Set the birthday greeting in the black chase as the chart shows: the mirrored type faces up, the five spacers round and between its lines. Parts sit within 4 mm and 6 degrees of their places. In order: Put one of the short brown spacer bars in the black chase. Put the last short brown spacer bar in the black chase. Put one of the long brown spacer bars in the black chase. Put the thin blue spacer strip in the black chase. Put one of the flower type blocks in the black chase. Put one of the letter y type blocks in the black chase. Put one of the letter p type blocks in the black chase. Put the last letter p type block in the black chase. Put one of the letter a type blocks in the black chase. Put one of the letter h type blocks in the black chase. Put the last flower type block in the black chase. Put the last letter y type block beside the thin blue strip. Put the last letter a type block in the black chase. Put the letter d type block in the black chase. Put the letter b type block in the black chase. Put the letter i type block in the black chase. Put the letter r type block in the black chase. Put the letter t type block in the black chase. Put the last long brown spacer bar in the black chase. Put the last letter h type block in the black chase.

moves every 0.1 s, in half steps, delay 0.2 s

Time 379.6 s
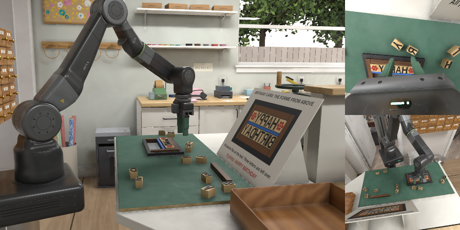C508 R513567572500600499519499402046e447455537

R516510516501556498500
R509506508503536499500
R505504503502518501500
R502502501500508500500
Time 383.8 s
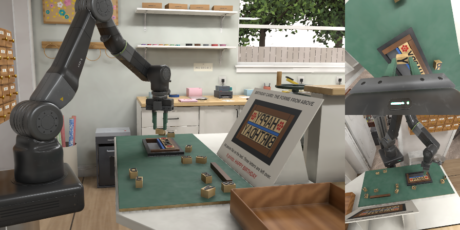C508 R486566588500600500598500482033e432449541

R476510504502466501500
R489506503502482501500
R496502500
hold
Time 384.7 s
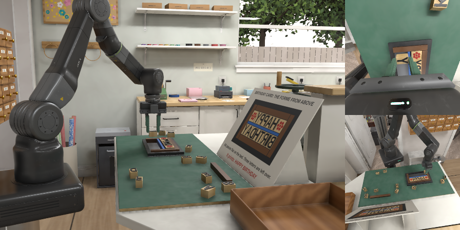C508 R480570590500600500598500518033e429449543

R498522499
R499520502
R498514503
R497510501500500500510
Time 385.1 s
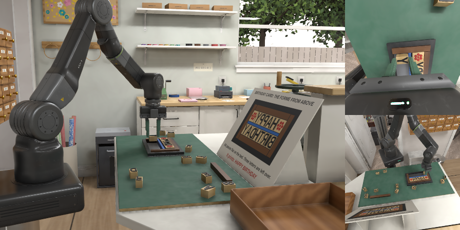C508 R480575589500600500598500518033e431451545

R498504499500500500504
hold
hold
hold
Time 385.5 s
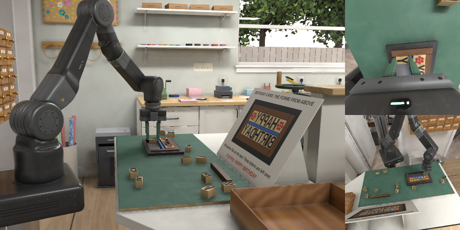C508 R480577590500600500598500518033e432452547

hold
hold
hold
hold
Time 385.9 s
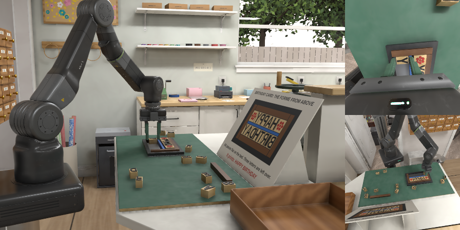C508 R480577590500600500598500518037e432452547

hold
R499484497
R500466496
R504456481500508500500
R510454464500518500509
R519466432500532500500
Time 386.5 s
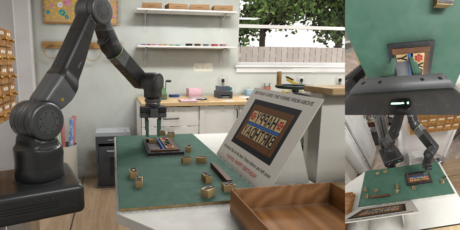C508 R480571589500600500599500516037e430449543

R530480404500548500500
R535490383500558500500
R538496374498564499500
R538500371498566499500
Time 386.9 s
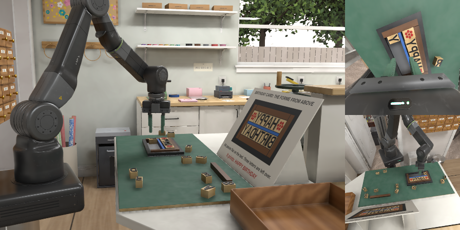C508 R487566570500600500598500482047e431444531

R539500372500566500500
R539498372500564500500
R539498372498564499500
R539500372498566499500
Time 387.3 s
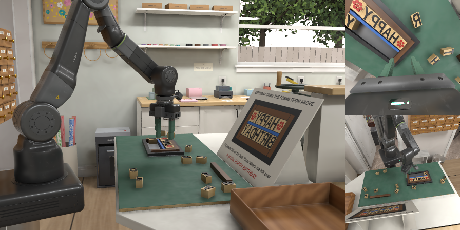C508 R496566541500600501577501436046e435442519

R539500372497566501500
R539500372497564501500
R539500372498564499500
R539498372498566499500
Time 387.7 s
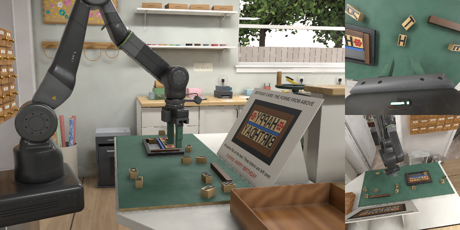C508 R505566513499600500536501407046e440442508

R539498372498566499500
R541500373498564499500
R540502375497564501500
R537506380497562501500
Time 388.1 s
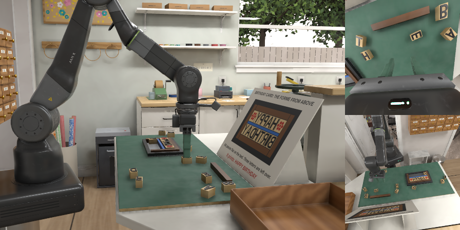C508 R513566488500600501493501400046e446443500

R534510388498558499500
R529514405498548499500
R523514427498538499500
R512510456498524499500
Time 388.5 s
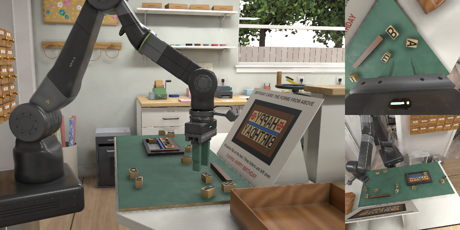C508 R522568462499600500449500414046e455448488

R506506478500512500500
R502502492
hold
R497498501498500499500
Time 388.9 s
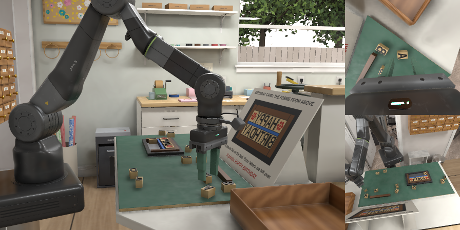C508 R525570454499600500436500423046e460452482

hold
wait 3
R496498502
R498498503
hold
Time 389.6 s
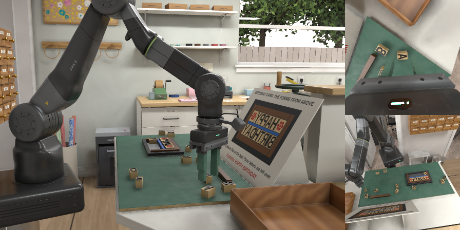C508 R525570453500600500436500423046e460452482

hold
hold
R498512499
R498526499
R498532499
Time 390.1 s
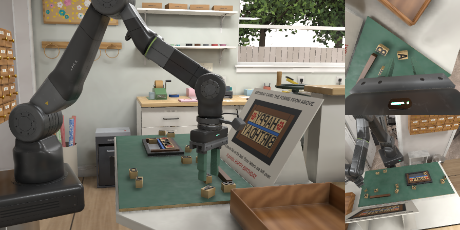C508 R525570454500600500436500423046e460452482

R498528499
R497518501
R497508501501500498481
hold
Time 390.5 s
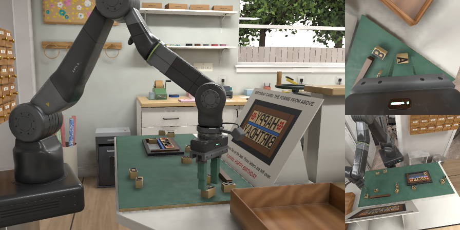C508 R525577453499600500436500423046e464455481

R497500501
hold
hold
R499498502500500500492
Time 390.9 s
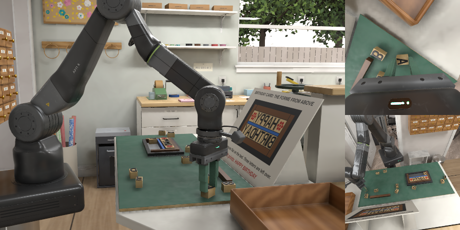C508 R525578453500600500436500423034e464456481

hold
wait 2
R497480501
R497462501
R496448502
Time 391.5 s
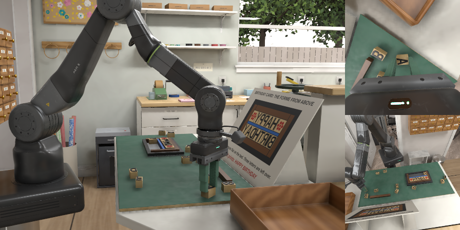C508 R525577453500600500436500423033e463455481

R494444510500496500500
R487458534500482500500
R477476561500466500500
R469488591500452500500
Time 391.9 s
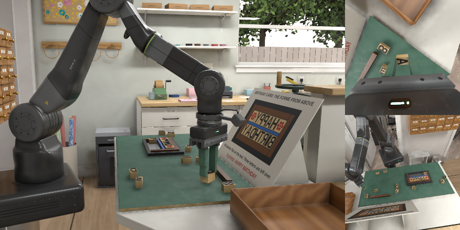C508 R524567455500600500438500421033e458451483

R462496615500440500500
R456498628500432500500
R455498629500430500500
R455498629500432500500
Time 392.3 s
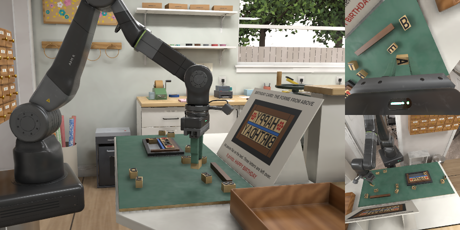C508 R517565477500600500474500403033e451446492

R455500629502432501500
R455500629502430501500
R458498629502430501500
R457498630502430501500
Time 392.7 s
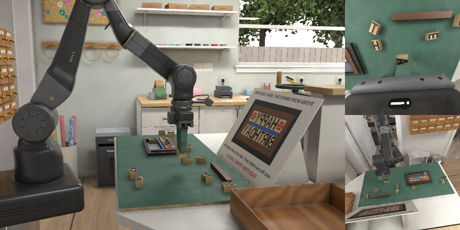C508 R506565509500600499534499406033e440441507

R457498630502430501500
R455500629503430499500
R456500628503432499500
R458500629502432501500
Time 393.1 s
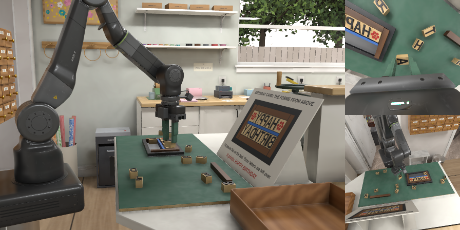C508 R498565534500600499573499432033e435441515

R458500629502430501500
R458504624502434501500
R462510615502438501500
R469514595500448500500
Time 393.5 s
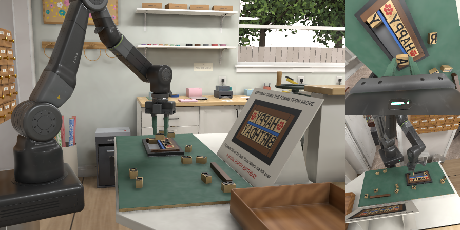C508 R487566566500600500599500485033e430443530

R476514574500460500500
R486510547502476501500
R491506523503488499500
R496502507503494499500
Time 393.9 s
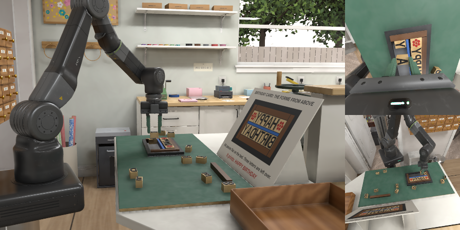C508 R481568582500600499599500515033e429446538

hold
hold
hold
hold
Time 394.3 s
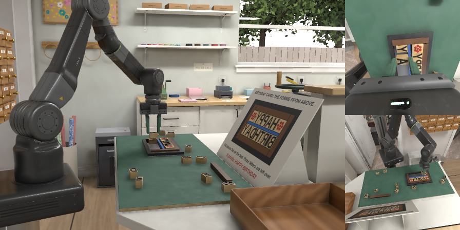C508 R481569584500600500598500519033e429447540

hold
R499498497
R500498496
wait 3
R499504497
R501510498
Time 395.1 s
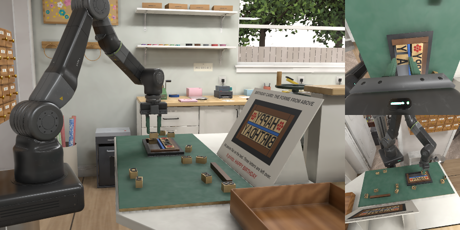C508 R481569584500600500598500519033e429447540

R500518500
R498522499
R497522501
R497520501
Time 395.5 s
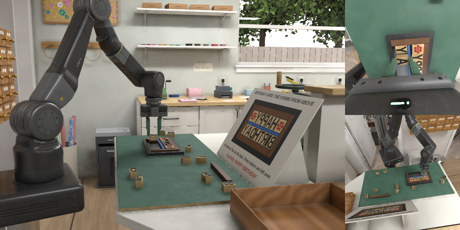C508 R481572584500600500598500519033e430448541

R497516501
R497510501500500500510
R498504499500500500504
hold
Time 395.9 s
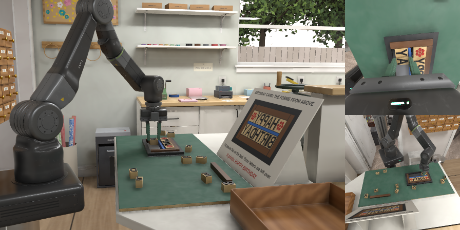C508 R481577585500600500598500519033e432450544

hold
hold
hold
hold
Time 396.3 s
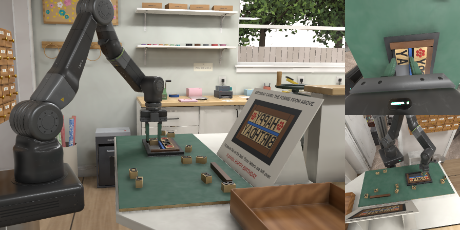C508 R481577585500600500598500519037e432451544

hold
R499482497
R499466495500502500500
R497456482500508500500
R495456465500516500509
R492466432500528500500
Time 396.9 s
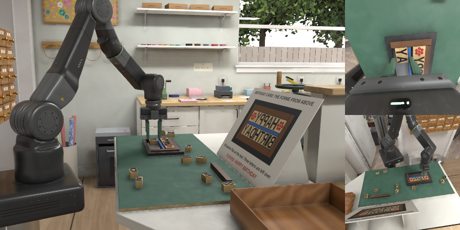C508 R481574585500600500598500518037e431449542

R489480402500542500500
R486490382500552500500
R485496372500556500500
R486498371500558500500
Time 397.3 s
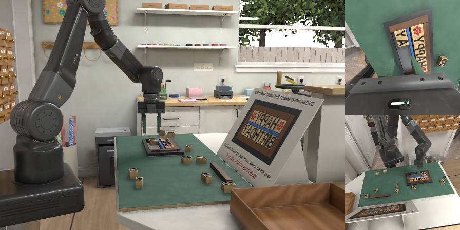C508 R479566567500600500600500491046e426441527

R485498370500558500500
R485500370497558501500
R485500370497558501500
R485500372498558499500
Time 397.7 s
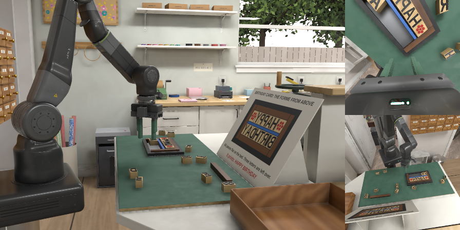C508 R477566542500600501589500454046e422437516

R485500372498558499500
R486506375497556501500
R487510385498552499500
R489514405498542499500
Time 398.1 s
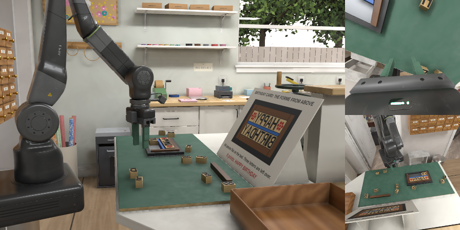C508 R473566510500600501555500416046e418434502

R493514426497532501500
R496512451497522501500
R498508476498512499500
R501504491
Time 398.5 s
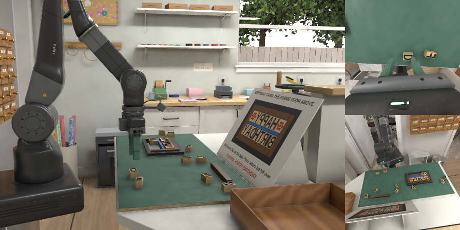C508 R471569492500600501530501404046e420434498

R499500497
hold
hold
hold
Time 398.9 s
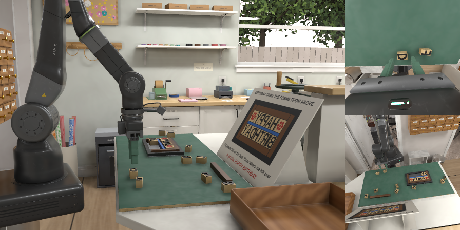C508 R471570489500600500524500403046e421434497

hold
R501500503
hold
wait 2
R500514500500502500500
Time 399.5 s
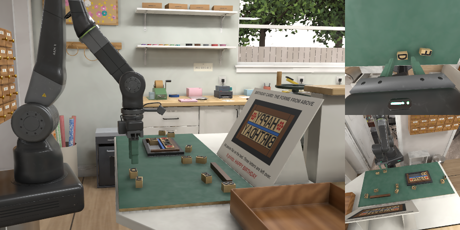C508 R471570489500600500525500403046e421434497

R500530500
R500534500
R499528502
R499518502
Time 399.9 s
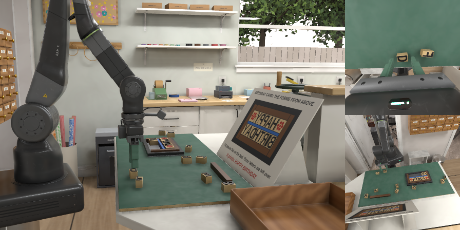C508 R471575489500600500524500403046e427436498

R500510500500500500481
hold
hold
R497500501
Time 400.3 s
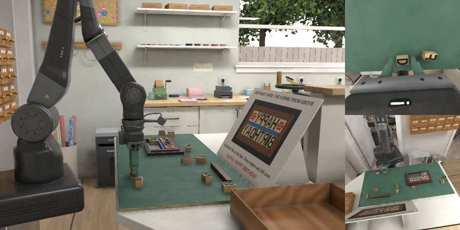C508 R471578489500600500524500403045e431437499

hold
hold
R500500500500500500492
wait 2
R497480501
R499462502
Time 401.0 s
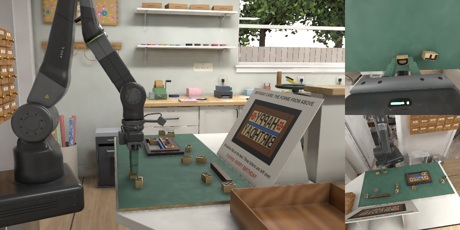C508 R471578489500600500524500403033e431437499

R499450502500502500500
R499448509500506500500
R503460534500516500500
R507478562502532501500
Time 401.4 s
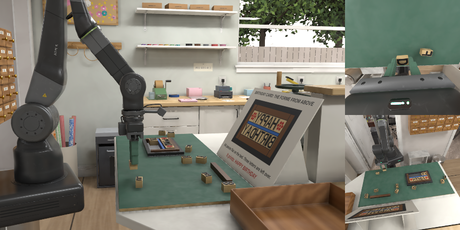C508 R471568490500600500521500402033e419434497

R512490593502548501500
R515498616502560501500
R516500629502566501500
R517500631502568501500
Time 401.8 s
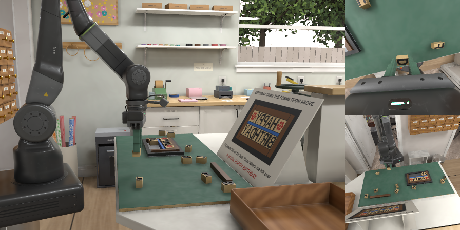C508 R473565506500600499493499400033e416433500

R517500631503568499500
R517502631503570499500
R516502633502570501500
R517502631502568501500
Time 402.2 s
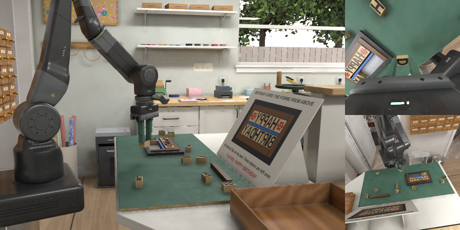C508 R477565538500600499439500421033e422436514

R517506624503566499500
R515512616503562499500
R511514598503552499500
R509516575501540498500
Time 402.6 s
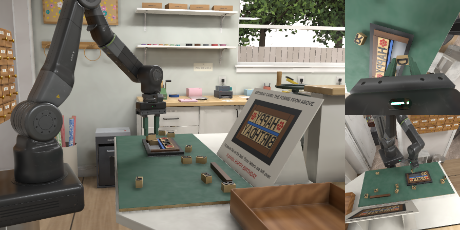C508 R480566563500600499410500455033e426440525

R506512545500526500500
R503508523502512501500
R500502507503504499500
hold
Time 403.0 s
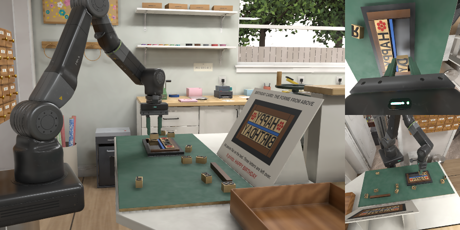C508 R482569578500600499402500480033e430446536

hold
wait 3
R500498496
hold
R498498496
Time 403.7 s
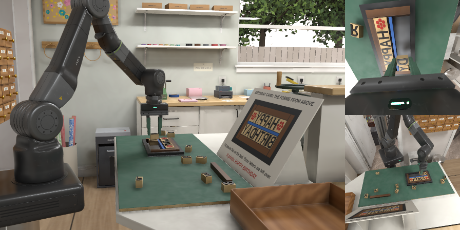C508 R482569578500600500402500481033e430446537

hold
hold
R499504497
R499510497
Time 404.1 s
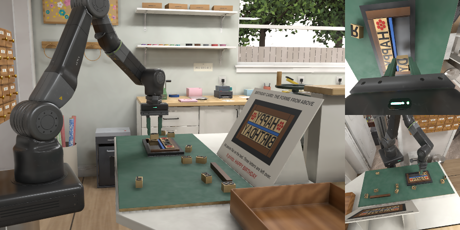C508 R482569578500600500402500481033e430446537

R499518497500502500500
R498522499
R499522502500500500500
R498520503
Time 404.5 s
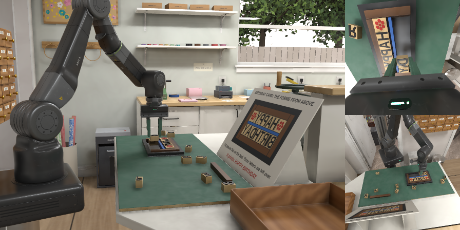C508 R482572578500600500402500482033e431447538

R499514502
R499508502500500500510
R497504501500500500504
R497502501
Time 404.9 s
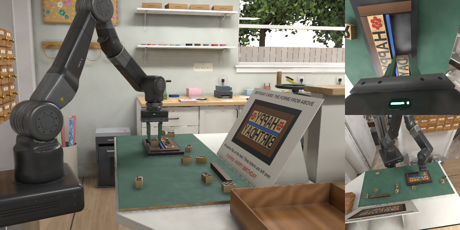C508 R482577578500600500402500482033e433449541

hold
hold
hold
hold
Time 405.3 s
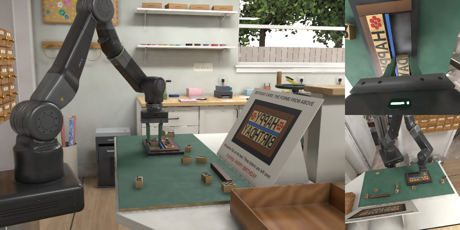C508 R482577579500600499402500482037e433450541

hold
R499482497
R500466496
R506456482
R514454464500500500509
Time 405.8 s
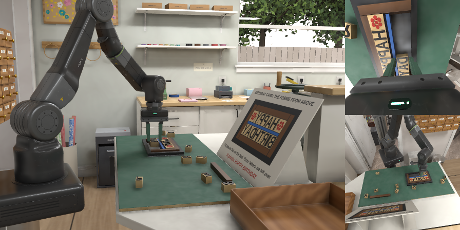C508 R482574579500600500402500482037e432448539

R529466436
R544480407
R552490389
R556496380500502500500
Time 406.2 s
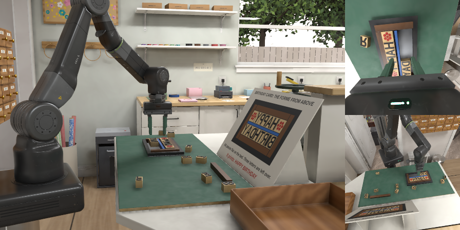C508 R487567568500600500402500482046e431445533

R557498378
R558500376
R558500376
R558500376
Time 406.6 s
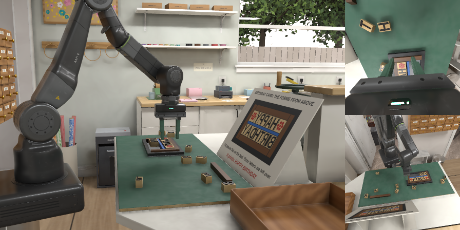C508 R500566542499600501402500483046e436443521

R557500378
R557500378498502499500
R560500377
R560500377
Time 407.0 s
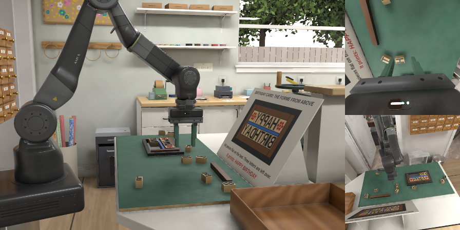C508 R513566515499600501401500483046e445444511

R557500378
R557500378
R554504383498502499500
R550510393
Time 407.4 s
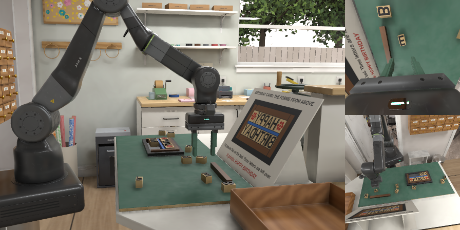C508 R527566488499600501401500483046e455448500

R542514411
R532514431
R519510456
R508504479
